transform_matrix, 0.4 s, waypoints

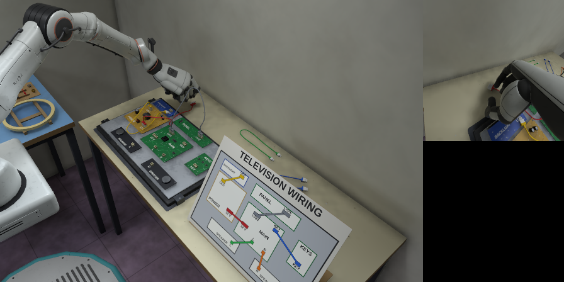R 822 231 50, 20 20 -96, 64 -76 -2, 17, tips 25 42 154, 24 99 157, 9 62 106, -14 57 94, -30 55 85. Base. Camera 105 -854 967, 47 58 -67, 78 -63 0
matrix: 0.736 0.645 0.205 0.822 0.613 -0.764 0.203 0.231 0.287 -0.024 -0.958 0.050; gripper: 0.017; thumb: 0.025 0.042 0.154; index: 0.024 0.099 0.157; middle: 0.009 0.062 0.106; ring: -0.014 0.057 0.094; little: -0.030 0.055 0.085
base: 0.000 0.000 0.000

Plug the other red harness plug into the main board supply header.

matrix: 0.711 0.611 0.349 0.843 0.548 -0.792 0.270 0.211 0.441 -0.001 -0.898 0.045; gripper: 0.014; thumb: 0.025 0.042 0.155; index: 0.024 0.091 0.157
